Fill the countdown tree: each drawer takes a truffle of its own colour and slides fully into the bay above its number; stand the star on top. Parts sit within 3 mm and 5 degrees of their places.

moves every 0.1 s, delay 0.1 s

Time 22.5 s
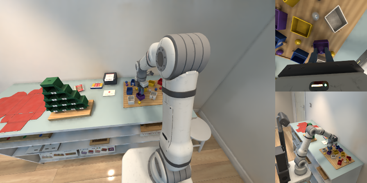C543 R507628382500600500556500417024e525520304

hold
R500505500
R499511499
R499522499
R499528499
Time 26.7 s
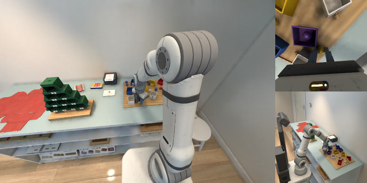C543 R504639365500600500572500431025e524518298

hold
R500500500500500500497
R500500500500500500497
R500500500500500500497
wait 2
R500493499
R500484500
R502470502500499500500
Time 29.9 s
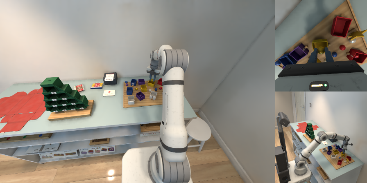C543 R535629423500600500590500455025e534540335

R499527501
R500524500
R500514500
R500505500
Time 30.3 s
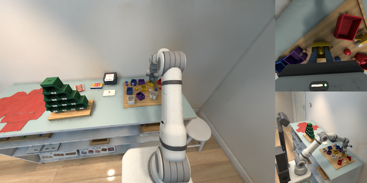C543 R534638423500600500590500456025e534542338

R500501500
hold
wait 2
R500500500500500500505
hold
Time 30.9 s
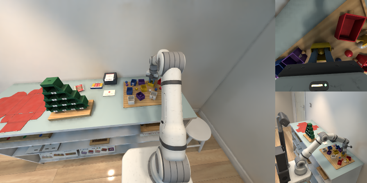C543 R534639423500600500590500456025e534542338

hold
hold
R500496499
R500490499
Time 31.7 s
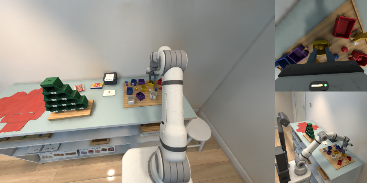C543 R535627423500600500591500458030e534539334

R538476475500480500509
R551489469500473501500
R555501472500471500500
R554509481500473500500
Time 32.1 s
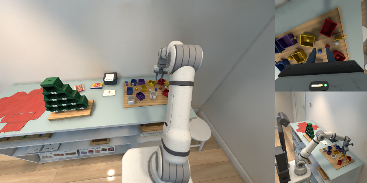C543 R553621412499600500599501490039e542531324

R543513491500479499500
R529516497499487500500
R515515499500493500500
R506511500
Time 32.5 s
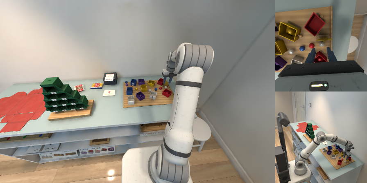C543 R566627409499600500599501511039e547532325

R501506500
hold
hold
hold
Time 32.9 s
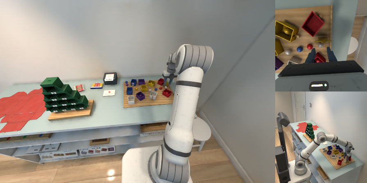C543 R567628409500600500599500512039e547533325

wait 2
R499503502
R499509504
R499521504
R500529502
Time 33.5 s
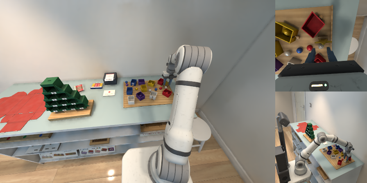C543 R566632411500600500599500512039e548534327

R500526500
R500515500500500499484
R500505499
hold
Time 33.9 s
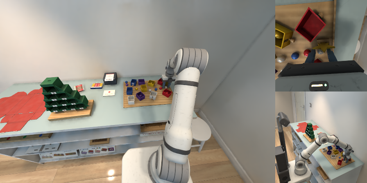C543 R566640411500600500599500512039e548537330

hold
hold
hold
hold
hold
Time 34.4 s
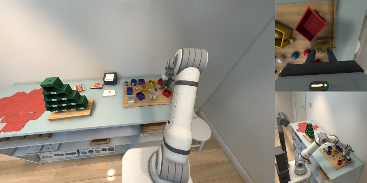C543 R566640410500600500599500512029e548537330

hold
R500500500500500500495
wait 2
R500493500
R499485499500499500500
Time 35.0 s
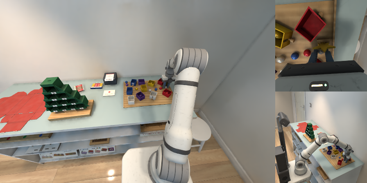C543 R566640410500600500599500512024e548536330

R495471496500495500500
R489462490500488500500
R478462481500477500500
R468472472500466501500
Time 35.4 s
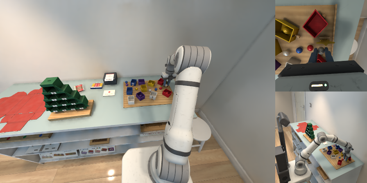C543 R564628408501600501597499523024e545530322

R458488465499460501500
R454501462499460500500
R455510462499461500500
R460512465500464500500
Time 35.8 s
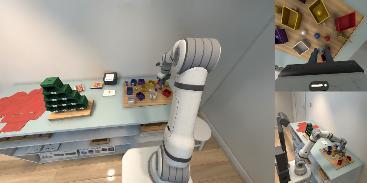C543 R547624394501600500572500569024e537523310

R469510473500471501500
R477507481500479501500
R487504489500488500500
R494502494500494500500
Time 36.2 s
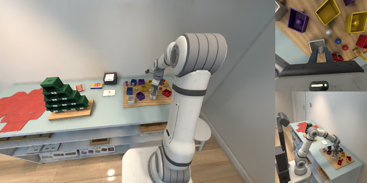C543 R535628384500600500542500591024e534520304

R498501498
hold
hold
hold
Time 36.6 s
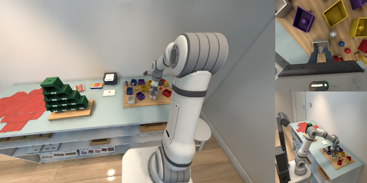C543 R534628384500600500539500592024e534520304

hold
R499505500
R498511500
R498521500
R499527500
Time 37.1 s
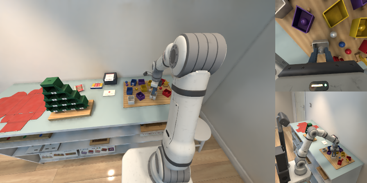C543 R534631384500600500539500592024e534521307

R500522500
R500512500
R501503500
hold
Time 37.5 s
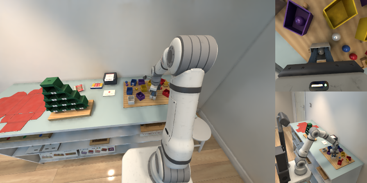C543 R533639384500600500539500592024e534522310

hold
hold
R499500500500500500510
R500500500500500500506
hold
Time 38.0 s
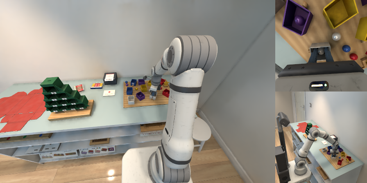C543 R533639384500600500539500592025e533522310

hold
R500498500
R499493500
R499486500
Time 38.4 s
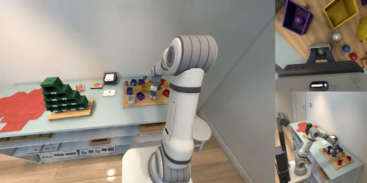C543 R534638384500600500539500592030e534522309

R496475502
R491469507
R486477518
R484490528499500500509
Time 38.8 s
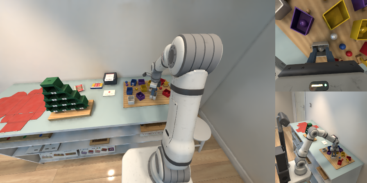C543 R531628386500600500539500592030e532521307

R491500535499501500500
R500503534
R504503523
R502503512
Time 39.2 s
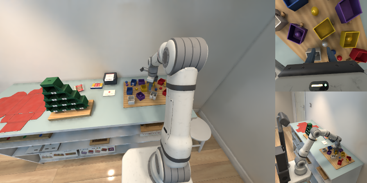C543 R529628398500600499540500592039e532526317

hold
hold
hold
hold
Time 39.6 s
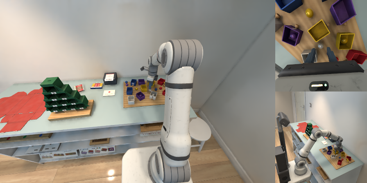C543 R529629400500600500540500592039e532527318

hold
R500505500
R500512500
R500522500
R499528500
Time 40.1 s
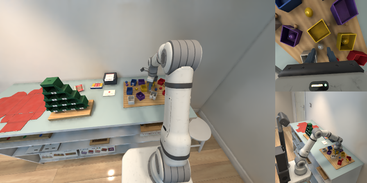C543 R529633400500600500540500592039e532528319

R499523499
R499513499500500500483
R500503500
hold
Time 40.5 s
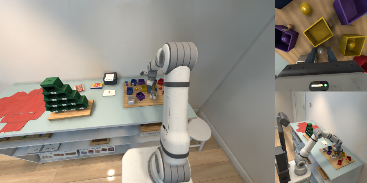C543 R529640400500600499540500592034e531529322

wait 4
R500499500500500500497
hold
hold
hold
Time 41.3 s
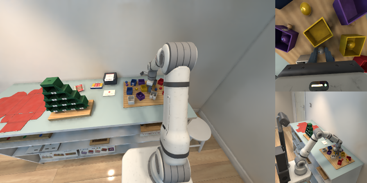C543 R529639400500600500540500592025e531529322

R500494500
R499485498
R495470493501497500500
R487461486501494500500
R474461472500489500500
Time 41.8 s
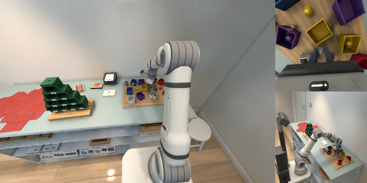C543 R527632398500600500538500593025e531525315

R460471461499483500500
R449488457499476500500
R443502460500473500500
R441511464500477501500
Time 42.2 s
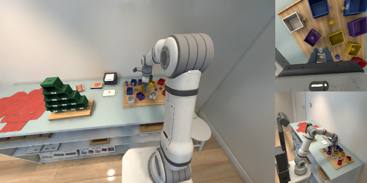C543 R511622384501600500513500599025e525519302

R444512467500484501500
R455511474499491501500
R468510482499496500500
R483507490
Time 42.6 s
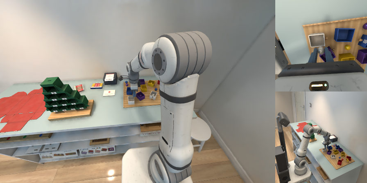C543 R491626373500600500493500600025e520519299

R493504495
R498501499
hold
hold
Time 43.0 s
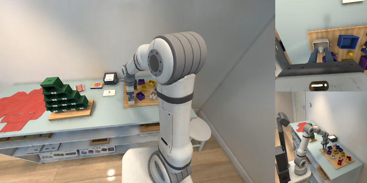C543 R487628371500600500492500600025e519519299

hold
hold
R500505500
R500512500
R499522499
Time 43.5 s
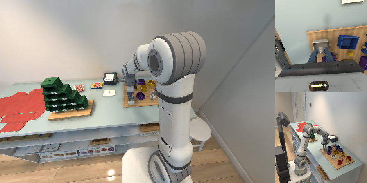C543 R487629371500600500492500600025e519519300

R499527500
R500522499
R500512500
R500504500
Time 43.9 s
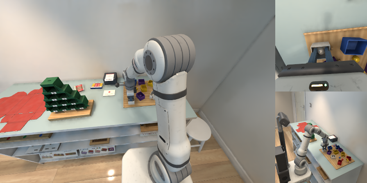C543 R487638370500600500492500600025e517521304

hold
hold
hold
R500499500500500500505
R500500500
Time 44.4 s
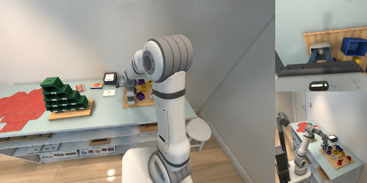C543 R487639371500600500492500600025e517521304

hold
hold
R500499500
R500493499
R500485500
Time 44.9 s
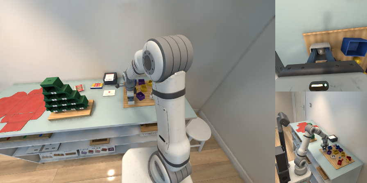C543 R487639371500600500492500600030e517521304

R501471501
R502461505
R507461520500499500500
R512470537500499500509
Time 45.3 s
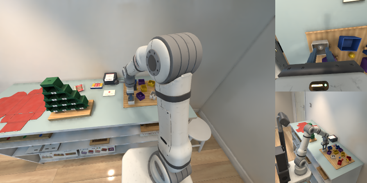C543 R488626372500600500492500600030e520519299

R517485555500498500500
R520497563500498500500
R520508561500498500500
R517515552
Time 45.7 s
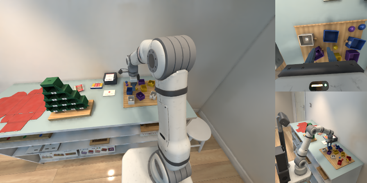C543 R495621393500600500490500599039e520526314

R511518533501499500500
R505517516
R501512505
R500506501
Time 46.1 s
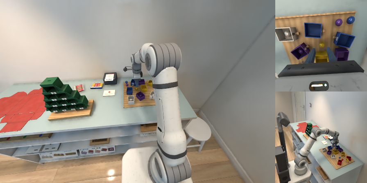C543 R499628405500600500489500599039e519531323

hold
hold
hold
hold
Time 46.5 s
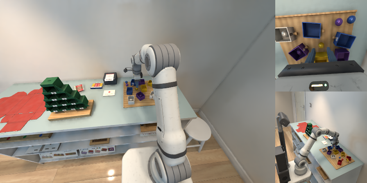C543 R499629405500600500489500599039e519531323

hold
R500505500
R500511500
R499522500
R499527500
R499523500
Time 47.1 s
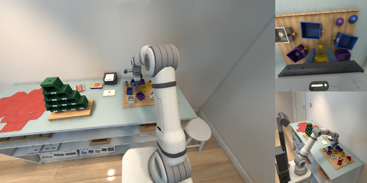C543 R498635405500600500489500599039e519533326

R499513500500500500484
hold
R500500500
hold
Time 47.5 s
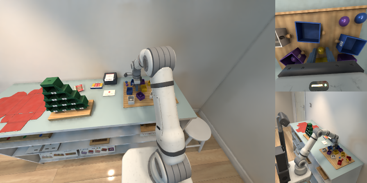C543 R498640405500600500489500599026e518534327

R500499500500500500496
hold
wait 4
R501493500
R501485500
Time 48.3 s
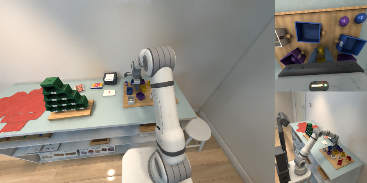C543 R498639405500600500489500599025e518534326

R503472500
R508465500
R523471500
R535485499500501500500
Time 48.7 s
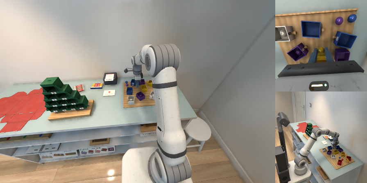C543 R502627406500600500489500599025e521530322

R537499500
R529504500500501500500
R517505500
hold
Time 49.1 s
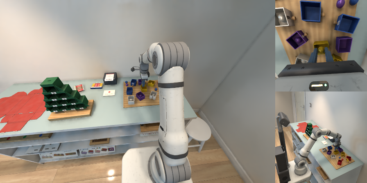C543 R514628405500600500490500599025e526529321

R502501500
R500500500
hold
hold
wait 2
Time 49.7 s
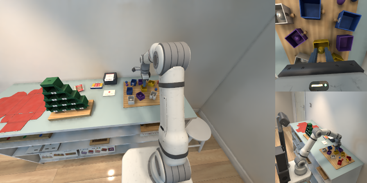C543 R514628405500600500490500599025e526529321

R500505500
R500511500
R500522500
R500527501500501500500
R500523500
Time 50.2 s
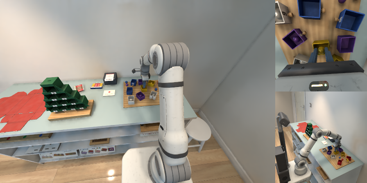C543 R514634405500600500490500599025e526531325

R500513500
hold
hold
R500500500
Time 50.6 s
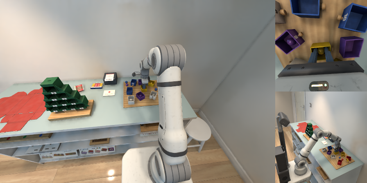C543 R514639406500600500491500600025e525532326

hold
hold
R500500500500500500510
R500500500500500500505
hold
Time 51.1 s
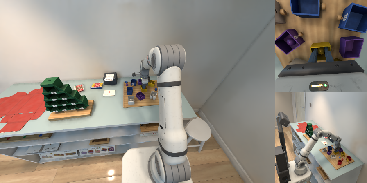C543 R514639406500600500491500600029e525532326

hold
R500496500
R500490500
R504479500500503500500
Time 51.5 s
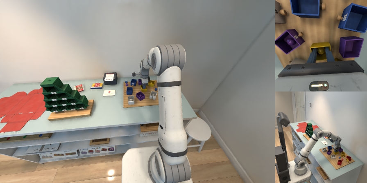C543 R514637406500600500491500600030e525532325

R511467500500508500500
R525463500500517500500
R540470500500528500500
R554485500500534500509
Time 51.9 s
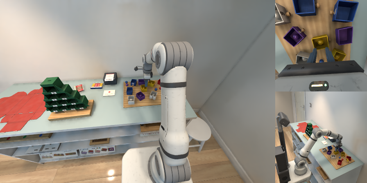C543 R523625406500600500513500599030e530528320

R562501500499534500500
R561510501499528500500
R554513504500519499500
R540510505500511499500
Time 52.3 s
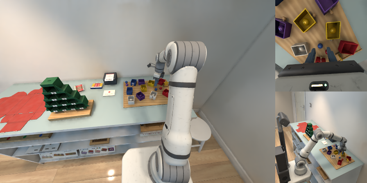C543 R547627406499600500550500587039e539529321

R525507504500506499500
R512504502500503500500
hold
R501500500
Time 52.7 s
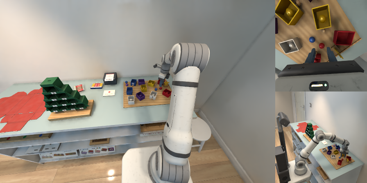C543 R554629407499600500555500583039e542530323

hold
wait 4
R500505500
R500511500
R500522501
